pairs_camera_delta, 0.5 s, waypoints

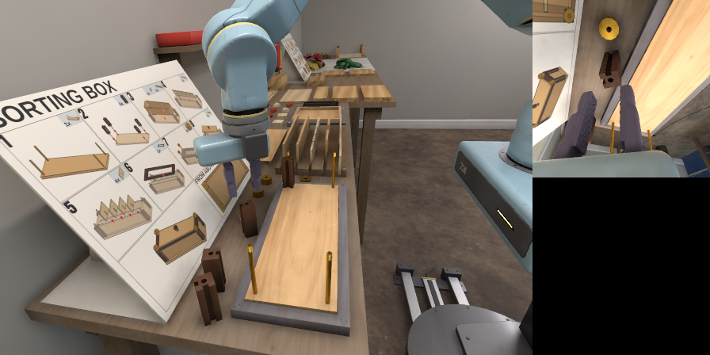R -22 10 466, 7 89 46, 93 -22 28, 28. Base. Camera 297, -7 -89 -46

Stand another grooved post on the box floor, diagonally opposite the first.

position x=+2 y=+35 z=+18 rotation rx=+0.0 ry=-0.4 rz=-0.2
